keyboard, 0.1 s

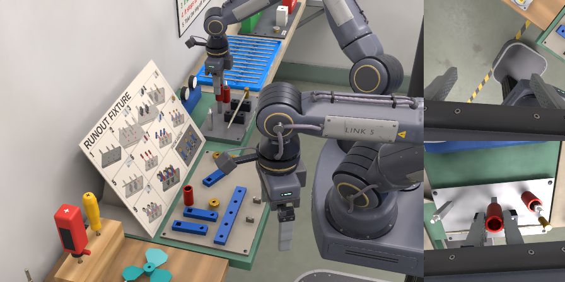R -14 864 1446, 1 100 1, 31 -1 95, 25. L 83 665 667, 0 100 0, -15 0 99, 110. Base. Camera 1775, -2 59 80, 100 4 0

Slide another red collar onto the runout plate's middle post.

R> f13 x25
